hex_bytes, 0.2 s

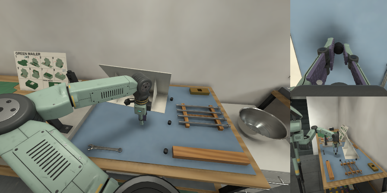R -17 498 373, 0 100 0, -19 0 -98, 18. Base. Camera 556, 0 66 75, 100 0 0

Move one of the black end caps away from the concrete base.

8137FC8C7800800800DFA800800800
